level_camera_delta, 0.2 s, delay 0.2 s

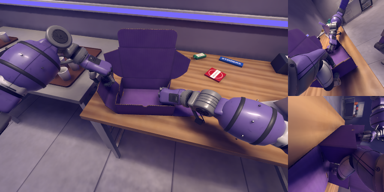R 104 448 397, 2 58 81, -100 2 1, 0, tips 17 37 122, 20 50 125, 5 47 125, -12 45 120. L -154 371 375, 7 100 1, -100 7 3, 0, tips 17 -32 108, 20 -45 104, 7 -45 63, -10 -45 58. Base. Head 0 49. Camera 475, 0 76 65, 100 0 0

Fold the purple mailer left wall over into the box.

R503514501508500501500t503527487i499482491m500491495r500498499 L562503497500500538500t502482487i504516487m500500500r500501499 B500500500 E500500
